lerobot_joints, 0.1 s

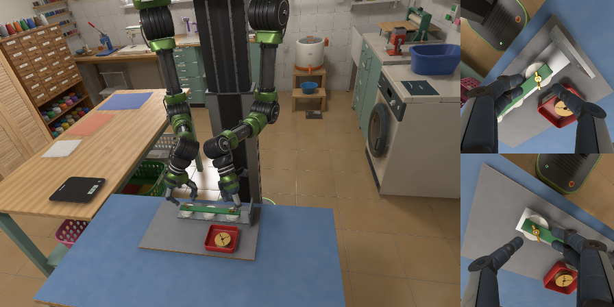R joints -25 5 96 -36 -93 -104, 486 -97 954, -4 5 -100, -55 83 7, 44, tips 0 -31 145, 12 30 146, -12 30 147. L joints -24 3 98 -32 -83 -118, 490 95 953, -5 -4 -100, 77 63 -7, 45, tips 0 32 146, 12 -31 146, -12 -30 147. Torso joints 785. Base. Camera 1195 307 1710, -78 -21 -58, -18 98 -11
{"right_j1.pos": -24.6, "right_j2.pos": 4.5, "right_j3.pos": 96.1, "right_j4.pos": -35.9, "right_j5.pos": -93.3, "right_j6.pos": -103.5, "right_grip.pos": 35, "right_thumb_x.pos": 0.0, "right_thumb_y.pos": -31.4, "right_thumb_z.pos": 145.3, "right_index_x.pos": 11.5, "right_index_y.pos": 30.1, "right_index_z.pos": 146.1, "right_middle_x.pos": -11.5, "right_middle_y.pos": 30.4, "right_middle_z.pos": 146.6, "left_j1.pos": -23.9, "left_j2.pos": 2.6, "left_j3.pos": 98.1, "left_j4.pos": -32.0, "left_j5.pos": -83.4, "left_j6.pos": -118.1, "left_grip.pos": 36, "left_thumb_x.pos": 0.0, "left_thumb_y.pos": 32.0, "left_thumb_z.pos": 145.6, "left_index_x.pos": 11.5, "left_index_y.pos": -30.9, "left_index_z.pos": 146.4, "left_middle_x.pos": -11.5, "left_middle_y.pos": -30.0, "left_middle_z.pos": 146.8, "t1.pos": 785.4, "forward.pos": 0.0, "left.pos": 0.0, "turn_left.pos": 0.0}

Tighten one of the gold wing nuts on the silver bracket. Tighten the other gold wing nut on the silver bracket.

{"right_j1.pos": -24.7, "right_j2.pos": 2.8, "right_j3.pos": 105.2, "right_j4.pos": -36.4, "right_j5.pos": -99.5, "right_j6.pos": -107.8, "right_grip.pos": 35, "right_thumb_x.pos": 0.0, "right_thumb_y.pos": -31.5, "right_thumb_z.pos": 145.0, "right_index_x.pos": 11.5, "right_index_y.pos": 30.2, "right_index_z.pos": 146.0, "right_middle_x.pos": -11.5, "right_middle_y.pos": 31.3, "right_middle_z.pos": 146.5, "left_j1.pos": -23.8, "left_j2.pos": 1.0, "left_j3.pos": 107.2, "left_j4.pos": -31.8, "left_j5.pos": -89.7, "left_j6.pos": -122.1, "left_grip.pos": 36, "left_thumb_x.pos": 0.0, "left_thumb_y.pos": 31.9, "left_thumb_z.pos": 145.7, "left_index_x.pos": 11.5, "left_index_y.pos": -30.8, "left_index_z.pos": 146.5, "left_middle_x.pos": -11.5, "left_middle_y.pos": -30.1, "left_middle_z.pos": 146.8, "t1.pos": 785.3, "forward.pos": -0.1, "left.pos": -0.1, "turn_left.pos": 0.0}
